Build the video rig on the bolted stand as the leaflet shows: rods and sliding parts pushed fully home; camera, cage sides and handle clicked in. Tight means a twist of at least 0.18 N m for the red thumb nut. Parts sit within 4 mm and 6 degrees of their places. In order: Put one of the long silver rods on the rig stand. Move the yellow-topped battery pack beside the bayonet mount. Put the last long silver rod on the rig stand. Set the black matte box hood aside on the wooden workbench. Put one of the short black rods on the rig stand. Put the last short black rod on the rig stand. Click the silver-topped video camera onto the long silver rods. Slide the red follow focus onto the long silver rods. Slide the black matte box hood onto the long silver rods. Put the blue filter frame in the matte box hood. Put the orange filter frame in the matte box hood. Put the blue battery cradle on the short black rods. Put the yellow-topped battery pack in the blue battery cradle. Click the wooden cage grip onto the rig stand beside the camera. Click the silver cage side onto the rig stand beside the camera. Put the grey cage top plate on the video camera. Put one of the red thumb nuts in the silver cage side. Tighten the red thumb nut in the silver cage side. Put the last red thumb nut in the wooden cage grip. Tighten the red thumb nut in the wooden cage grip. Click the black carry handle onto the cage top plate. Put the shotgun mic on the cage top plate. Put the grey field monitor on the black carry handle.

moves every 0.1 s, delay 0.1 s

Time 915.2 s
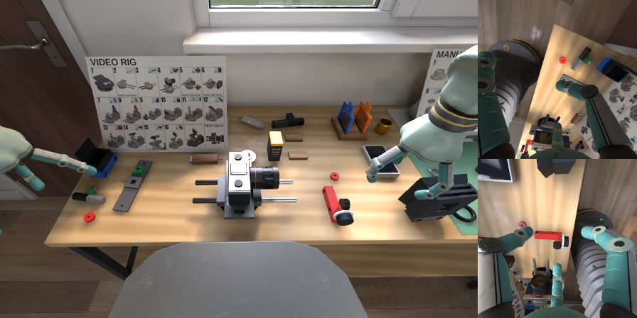C550 R585591315500600500450500414086t500449647i544525647m456526646e637540267 L398590307500600500422500563120t500506645i586451637m414451638e356538251 E499549

R530498494500522499500
R514498496
R503499499500503499500
hold
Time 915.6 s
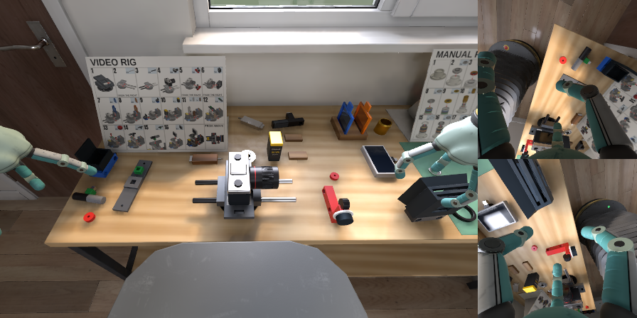C549 R598590312500600500425500434086t500449647i544525647m456526646e641542257 L398590308500600500422500563120t500506645i586451637m414451638e356538251 E499549

hold
B499500500
B491500500
B476499500
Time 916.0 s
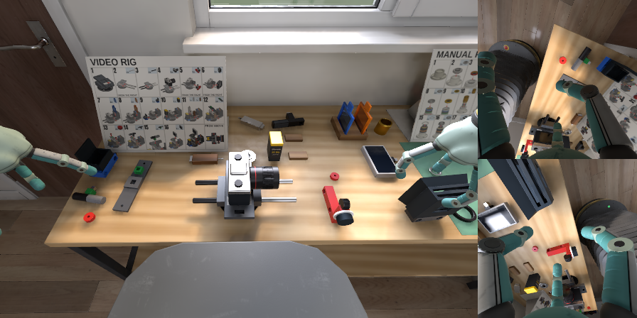C550 R598590312500600500424500435086t500449647i544525647m456526646e641542257 L398590308500600500422500563120t500506645i586451637m414451638e356538251 E499549

B460498500
B450498500
R501496493 B448498500
B453498500
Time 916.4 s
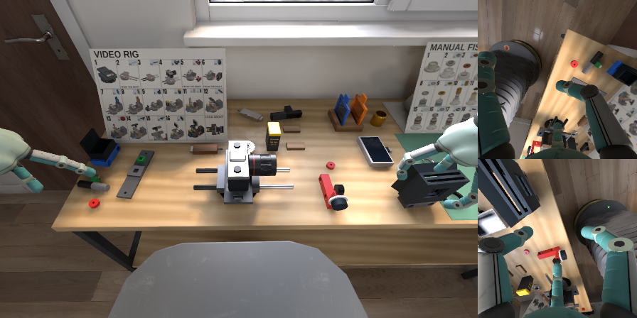C550 R598590311500600500424500434086t500449647i544525647m456526646e641542255 L398590306500600500422500563120t500506645i586451637m414451638e356538249 E499549

B465499500
B483499500
hold
hold
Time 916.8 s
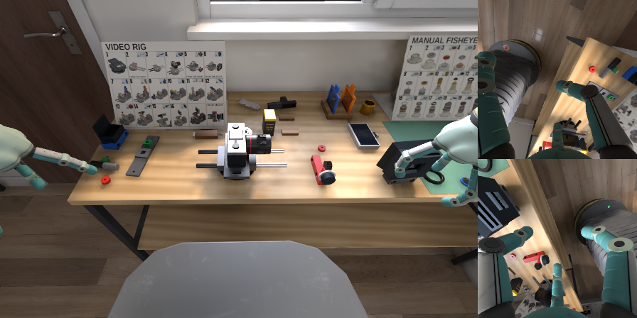C549 R598590314500600501424501434086t500449647i544525647m456526646e640542261 L398589309500600501422499563120t500506645i586451637m414451638e356538255 E499549

hold
hold
hold
hold
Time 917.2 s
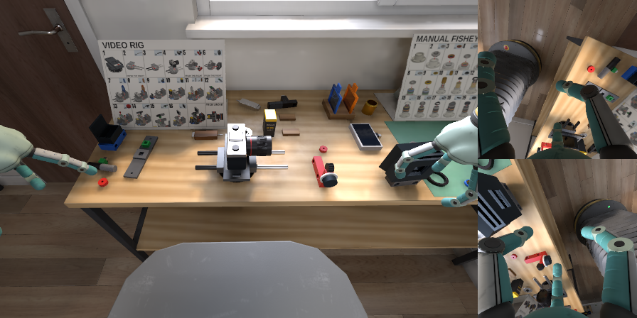C550 R598590312500600500425500434086t500449647i544525647m456526646e641542256 L398590307500600500422500563120t500506645i586451637m414451638e356538250 E499549

hold
hold
hold
hold
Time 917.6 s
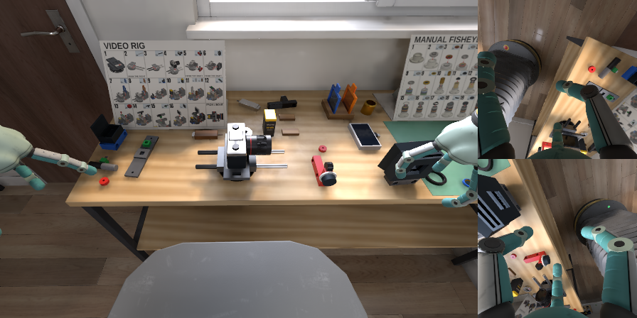C549 R598590313500600500424500434086t500449647i544525647m456526646e641542258 L398590308500600500422500563120t500506645i586451637m414451638e356538251 E499549

hold
R494502503502489501500t500502500i498499500m502499500
R486506509503478502500t500510500i491495500m509495500
R478511515504465503500t500512500i489494500m510494500
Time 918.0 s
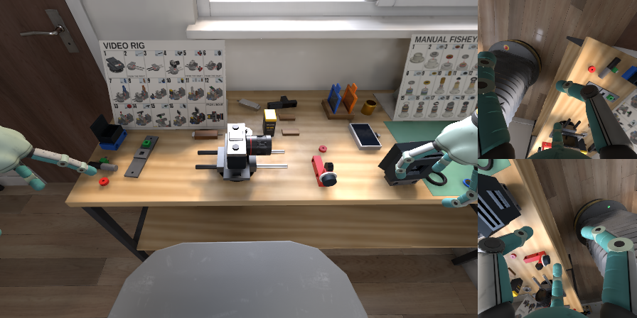C549 R598590313500600501426501433085t500449647i544525647m456525646e641542258 L398590308500600500422500563120t500506645i586451637m414451638e356538251 E499549

R474513518506457503500t500512500i490494500m510494500
R471514519507453503500t500512500i490494500m510494500
R470514519509451503500t500502500i499499500m501499500
R470514520509451502500t500511497i485492496m514492496
